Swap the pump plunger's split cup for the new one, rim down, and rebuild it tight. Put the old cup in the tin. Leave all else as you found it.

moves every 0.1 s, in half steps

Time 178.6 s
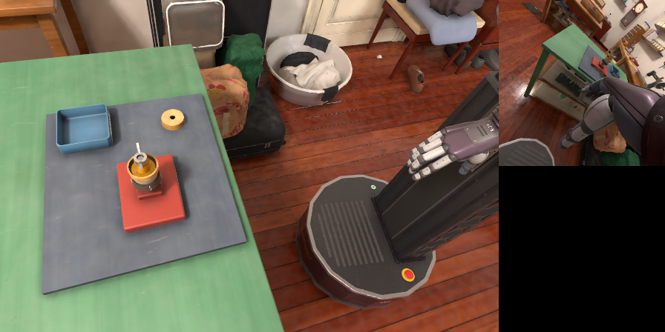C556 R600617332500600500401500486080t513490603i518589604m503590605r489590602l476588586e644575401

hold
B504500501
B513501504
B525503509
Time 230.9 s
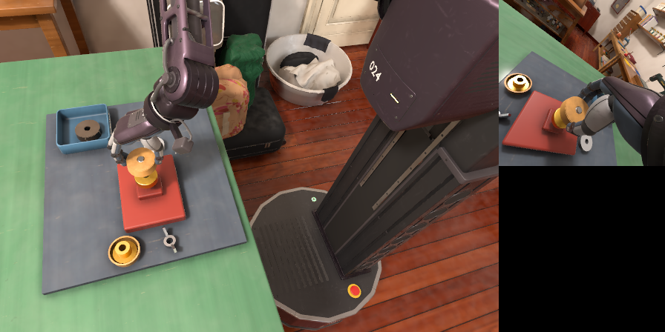C556 R463627337500600500400500498045t513510605i520568605m505568605r492535547l482535543e486552398

R502522498
R502544498e497524490
R502554500e499530486
R504550500
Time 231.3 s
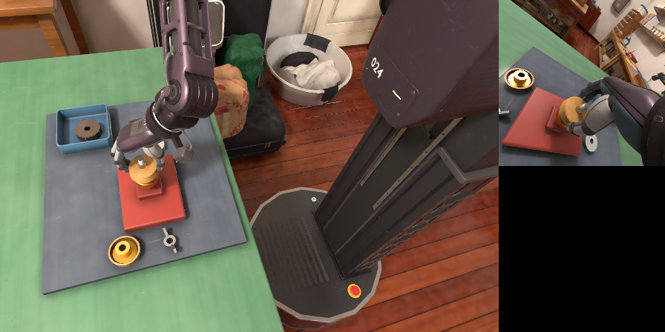C556 R463634337500600500400500498045t513510605i520568605m505567605r492535547l482535543e486556396

R504540500
R502520498500500500500t501510499i499495500m500496499r500501500
R502510498t500503500i500498500m500499500
Rt500499500i500501500m500501500r500499500
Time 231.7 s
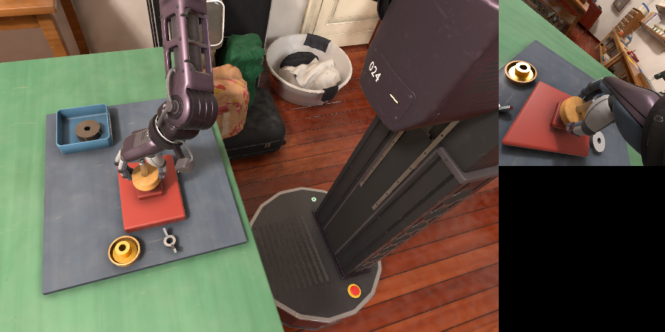C556 R464640337500600500400500498046t513509605i520569605m505568605r492536547l482535543e486560395

Rt500497500i500503500m500503500r500499500
Rt500496500i500505500m500505500
R502500500t500490500i500511500m500511500r500500503l500500502
Rt500492500i500508500m500509500r500499503l500499503
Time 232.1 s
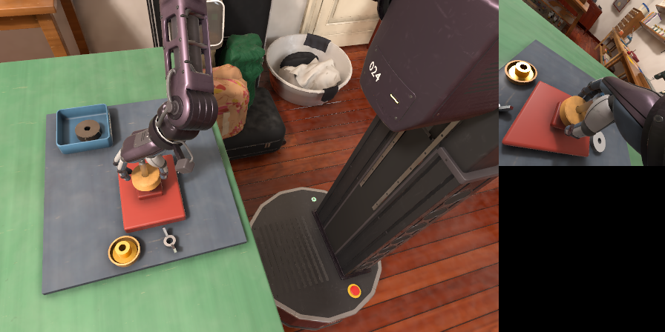C556 R463640337500600500400500498059t513503605i520575606m506574606r492535548l482535543e486560395

Rt500496500m500505500r500499506l500498505
R502486498l500499503
R502464498
R502440500r500500502l500500501
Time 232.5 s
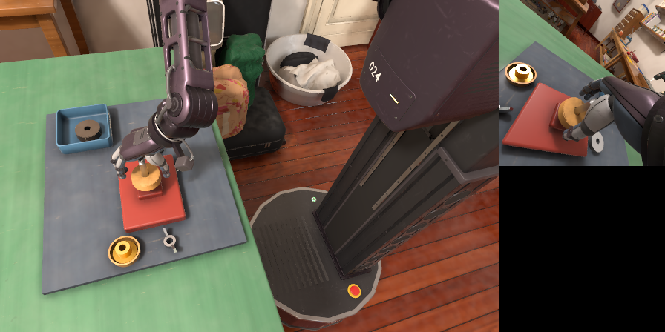C556 R463639337500600500400500498068t513499605i520579605m506579605r492534553l482533547e486559396

R502422500r500500502l500500501e503442512
R503422506t500503500i500495500m500495500l501500503e504446520
R501436514e507454523
R498460538
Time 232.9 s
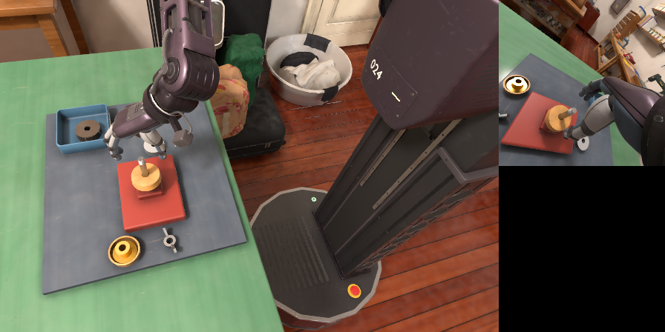C556 R463623338500600500400500498062t513501605i520576605m506576605r492534556l482533550e487548400

R493480569t499503500
R492496593t499500500m500499500
R491512602t500505500i499497500m500496499r500500499l500500499
R494536591t500499500i500499500m500499500r500500499e524518578
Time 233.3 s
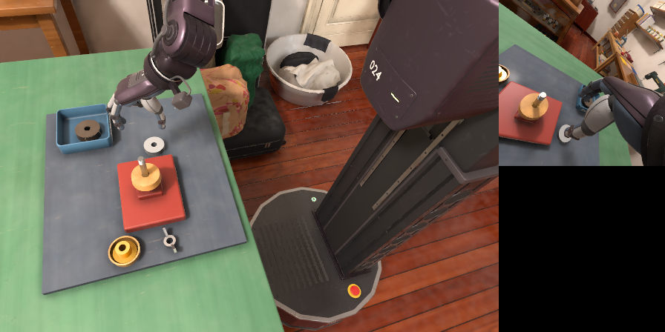C556 R462622355500600499400500498058t513503605i520574605m506573605r492534556l482533550e491548417

R495566569t500505500i500497500m500497500e515536551
R497590545t500500499i500501500m500502500r500500501
R499602526r500500501l500500501
R501594512e502578502
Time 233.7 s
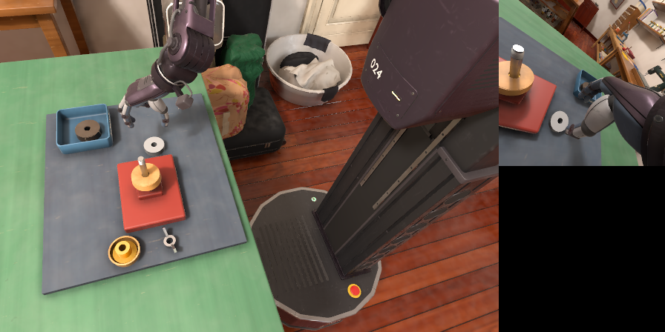C556 R461635366500600500400500498054t513506605i520573605m506573605r492534555l482533549e493557423

R502572502t500499500e507572505
R502544500e507548505
R502518500
hold
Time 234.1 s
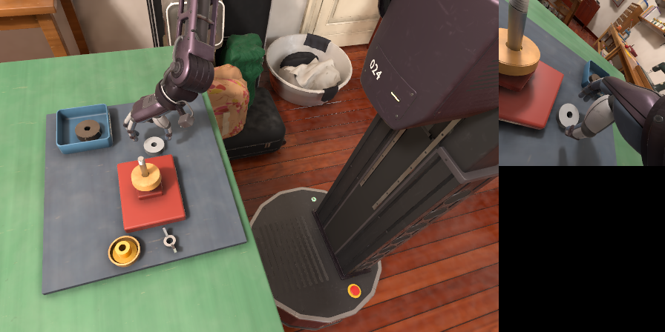C556 R461649367500600500400500498057t513505604i520574605m506574605r492534556l482533550e494568424

hold
R502520498
R502540498t500506500i500496500m500495500
R502542498
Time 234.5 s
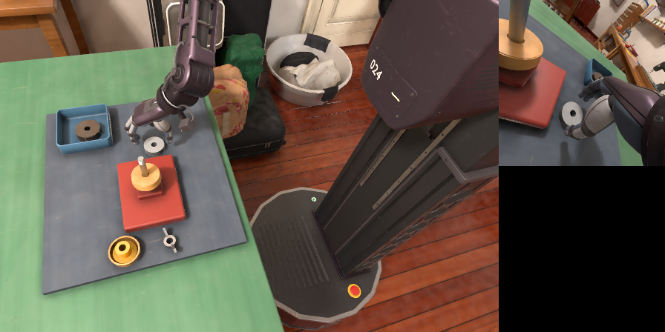C556 R461653367500600500400500498055t513506604i520573605m506573605r492534556l482533550e494570423

R500528498i500496500m500495500
R500514500t500505500i500495500m500495500
R502504500i500495500m500495500
Rt500499500i500495500m500495500
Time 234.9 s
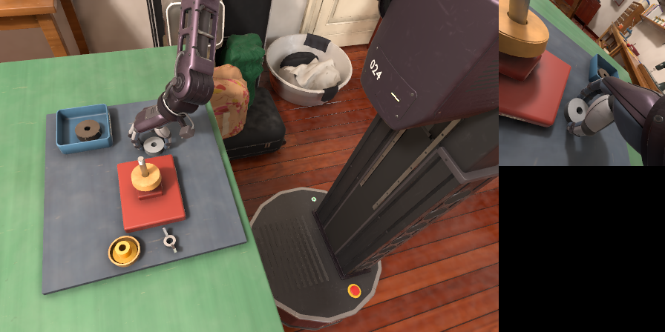C556 R461657367500600500400500498044t513511604i520568605m505567605r492534556l482533550e494573422

Ri500495500m500498500
Rt500503500i500499500m500499500
Rt500511499i500498499m500498499r500500498l500500498
Rt501517498i499496499m500494499
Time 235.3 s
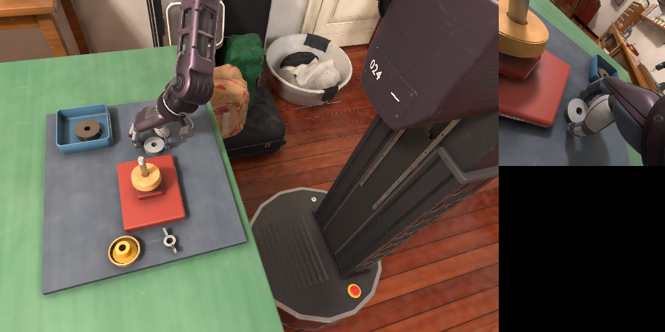C556 R461657367500600500400500498042t513510604i520565606m505565605r492534556l482533550e494573422

Rt501516497i499494499m500493498r500500497
Rt501516498i499491499m500491498l501500498
Rt501515498r500500498
Rr500500498l501500498
R502484498r500500498l500500498
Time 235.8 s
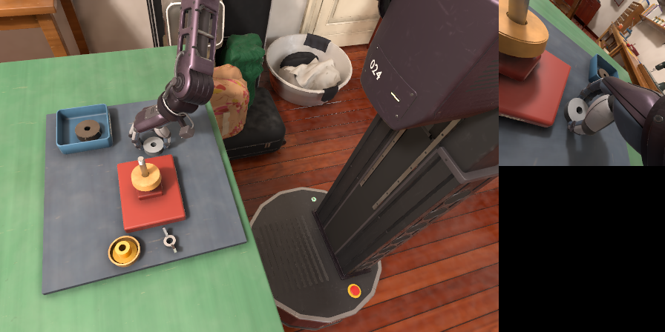C556 R461657367500600500400500498039t513513605i520565605m506564605r492534552l483533547e494573422

R502460498
R502428498r500500498l500500498e500454518
R504398496e500434520
R505382487i499493499r500500498l500501498
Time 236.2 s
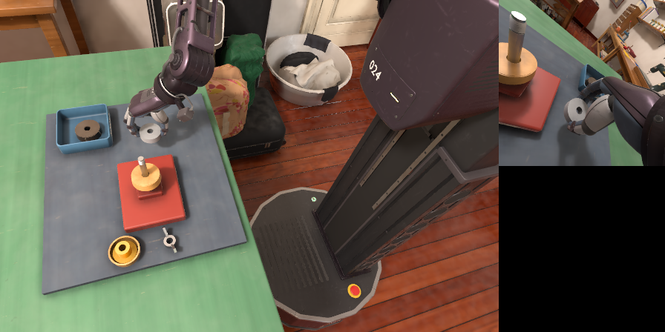C556 R461644366500600500400500498039t513513605i520564605m506564605r492533550l482533545e494565424

R505380475
R505392455
R509414431r500501499l500501499e481450452
R510446408e471450419
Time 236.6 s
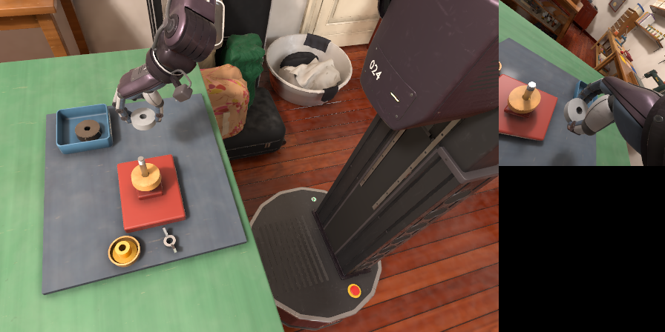C556 R462621356500600500400500498039t513513605i520565605m506564605r492534548l482535543e492554422

R513476392e470452387
R511498398e478466388
R510508423t502516497r499501499
R507508453
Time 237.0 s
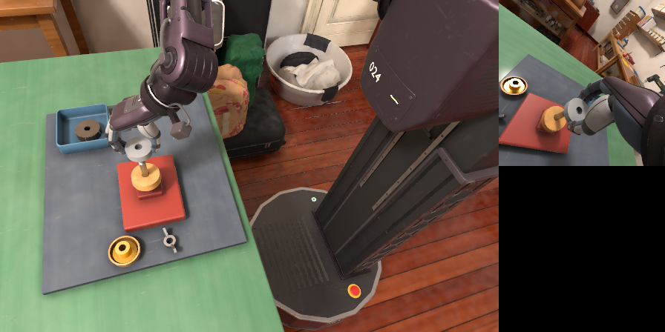C556 R463621338500600500400500498039t513513605i520565605m506564605r492535547l482535543e487547401

hold
R504500496
hold
hold
R504500500
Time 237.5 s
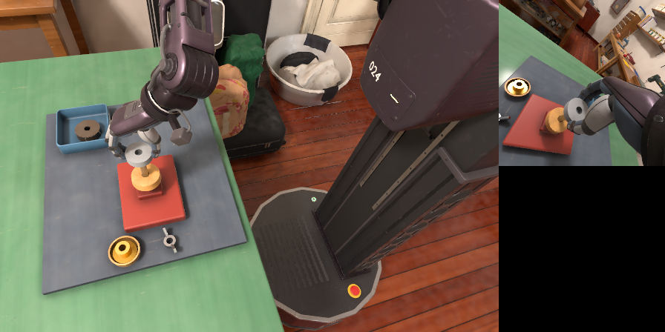C556 R463622337500600500400500498039t513513605i520565605m506564605r491535547l482535543e487548398

R504504500
R504510500
R502516500
R502512500
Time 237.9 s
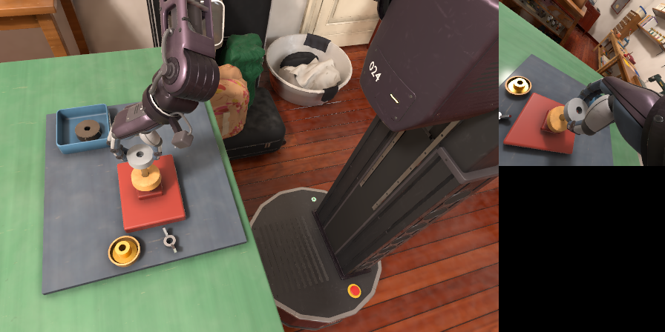C556 R464623337500600500400500498039t513513605i520565605m506564605r491535547l482535543e487550398

hold
hold
Rt500516497r500501500
hold
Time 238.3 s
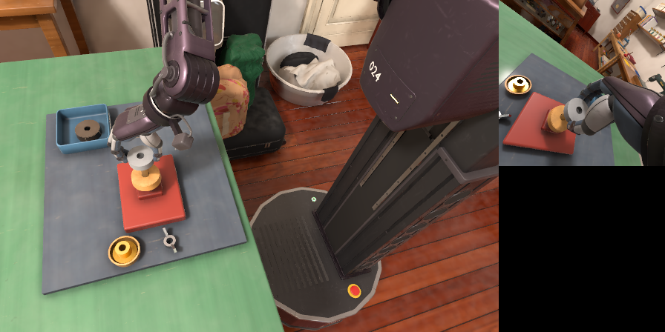C556 R464625337500600500400500498039t513513605i520565605m506564605r491536547l482535543e487550398

R502510498
R502528498
R502544498
R502548500e497528490
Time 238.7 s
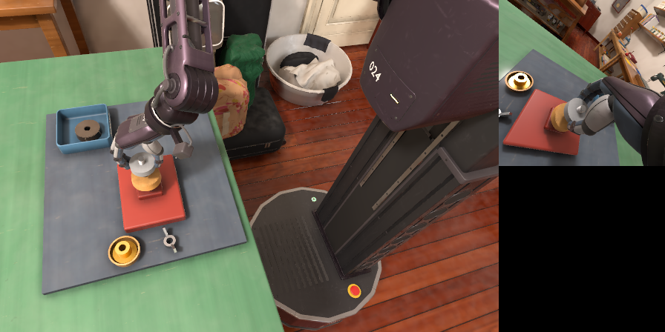C556 R463631337500600500400500498039t513513604i520565605m506564605r491536547l482535543e486554397

R502540500e499520486
R504528498e499516492
R504516500t500508499i500496499m500496499
R502504500t501500500i500500501m500499500
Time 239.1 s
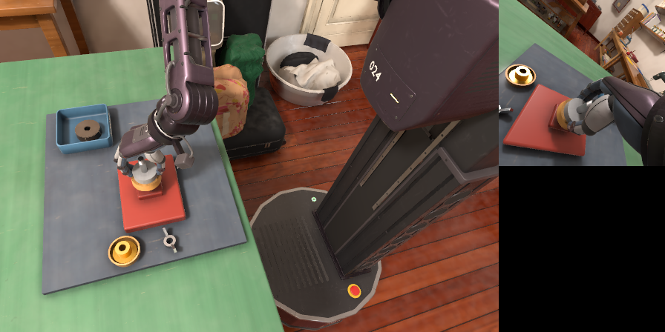C556 R464637337500600500400500498040t513512604i520565605m506565605r491536547l482535543e486558396

Rt500498500i500502500m500502500
Rt500496500i500504500m500504500
Rt500492500i500509500m500509500r500500501l500500501
Rt500493500m500508500r500497503l501498503
